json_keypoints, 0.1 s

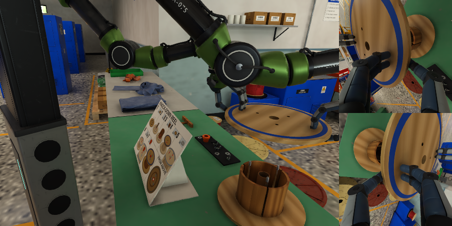R 458 -607 1138, -7 65 -76, -9 75 65, 29, tips 0 -28 145, 12 18 146, -12 18 146. L 431 -360 1140, 8 -64 -76, -9 76 -64, 30, tips 0 28 145, 12 -19 146, -12 -19 146. Base. Camera -220 -703 1385, 64 68 -36, 73 -69 1
{"right": {"points": [466.9, -685.1, 1228.7, 460.2, -625.6, 1121.9, 455.9, -588.9, 1153.7], "thumb": [0.0, -27.8, 144.9], "index": [11.5, 17.9, 145.6], "middle": [-11.5, 18.1, 145.7]}, "left": {"points": [421.9, -282.8, 1231.3, 429.1, -340.8, 1123.5, 433.5, -378.5, 1155.6], "thumb": [0.0, 28.0, 145.2], "index": [11.5, -18.7, 146.1], "middle": [-11.5, -18.8, 146.1]}, "base": [0.0, 0.0, 0.000]}

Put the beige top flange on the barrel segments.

{"right": {"points": [467.4, -682.8, 1231.1, 460.3, -620.1, 1127.7, 457.3, -594.2, 1149.0], "thumb": [0.0, -15.3, 141.1], "index": [11.5, 10.6, 144.1], "middle": [-11.5, 9.7, 143.2]}, "left": {"points": [422.6, -282.9, 1233.2, 430.3, -344.7, 1129.2, 433.6, -371.5, 1151.2], "thumb": [0.0, 15.8, 142.0], "index": [11.5, -10.8, 143.9], "middle": [-11.5, -10.7, 143.8]}, "base": [-5.8, -13.7, 0.019]}
